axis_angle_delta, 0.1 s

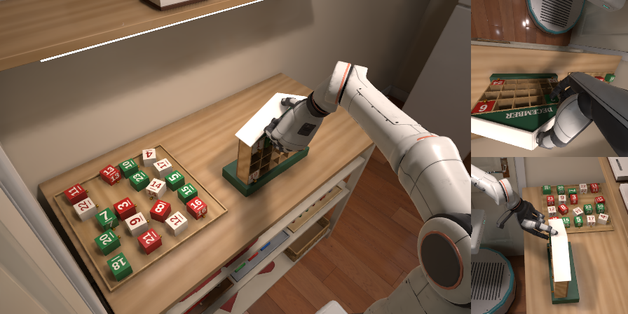R 593 -219 266, 86 -25 -44, -29 48 -83, 67, tips 16 6 176, 22 126 177, 9 62 106, -14 57 93, -31 55 84. Base. Camera 89 345 852, 55 -44 -71, -58 -81 6

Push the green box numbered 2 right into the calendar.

position: 0.6 -0.1 -0.6; rotation: 0.53 -0.54 -0.66 3.7; gripper: 5.2; thumb: 2.0 1.5 0.1; index: -0.2 -1.0 0.1; middle: 0.0 0.0 0.0; ring: 0.0 0.0 0.0; little: 0.0 0.0 0.0
base: 0.0 0.0 0.0
